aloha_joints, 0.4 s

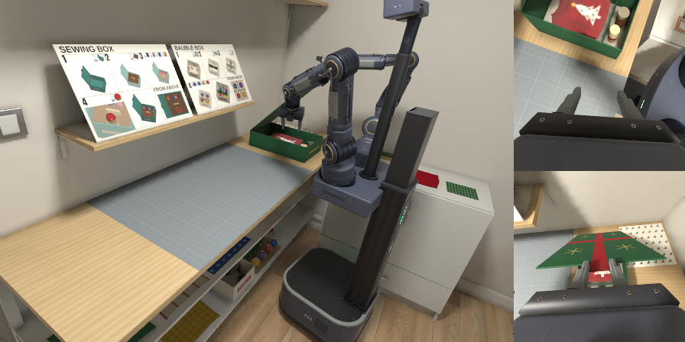R joints -8 -5 10 107 -31 43 19, 475 -191 384, 67 9 -73, 13 -99 0, 36. L joints -24 3 -9 121 3 47 -56, 363 100 244, 15 -41 -90, -92 -39 2, 68. Torso joints 556. Base. Camera -371 1301 684, 54 -71 -45, -76 -64 9
[-0.416, 0.051, -0.161, 2.108, 0.053, 0.815, -0.977, 0.62, -0.133, -0.080, 0.176, 1.871, -0.548, 0.745, 0.335, 0.33, 0.556, 0.000, 0.000, 0.000]

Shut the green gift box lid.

[-0.416, 0.052, -0.162, 2.108, 0.053, 0.814, -0.977, 0.62, -0.128, -0.118, 0.166, 1.945, -0.532, 0.741, 0.329, 0.01, 0.556, 0.000, 0.000, 0.000]
